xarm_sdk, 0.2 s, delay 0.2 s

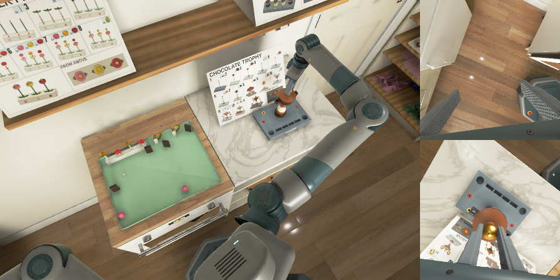R 212 -820 1099, 0 0 -100, 9 100 0, 29. L 559 554 1072, 0 0 -100, 0 -100 0, 128. Base. Camera 119 8 2063, 25 -38 -89, -85 -52 -2
right.set_servo_cartesian([212.1, -820.1, 1099.3, -179.9, 0.0, 174.8])
right.set_gripper_position(192)
left.set_servo_cartesian([559.2, 553.8, 1071.7, -179.9, 0.1, 0.0])
left.set_gripper_position(850)
base.move(0.0, 0.0, 0.0)

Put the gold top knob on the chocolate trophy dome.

right.set_servo_cartesian([212.8, -820.4, 1098.0, -179.8, -0.1, 119.4])
right.set_gripper_position(158)
left.set_servo_cartesian([559.5, 553.6, 1071.6, -180.0, 0.1, 0.0])
base.move(0.1, 0.0, 0.0)
